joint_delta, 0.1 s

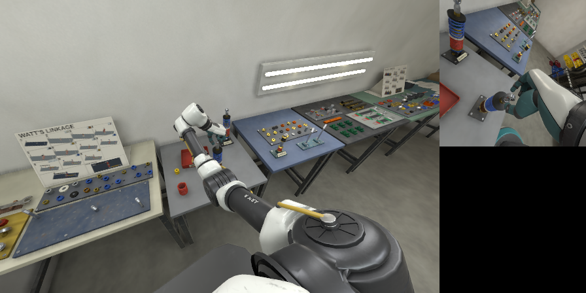R joints 48 1 61 -39 -111 86, 558 -342 302, 0 0 -100, -17 -98 0, 18, tips 15 24 124, 15 70 125, 6 44 74, -10 40 66, -21 39 60. Torso joints 438. Base. Head -32 43. Camera 64 -48 807, 62 -39 -68, -53 -85 0

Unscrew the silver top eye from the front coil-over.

R501500497501500501496t500504501i500495500m500500499r500500500l500500500 B500500500 E501500
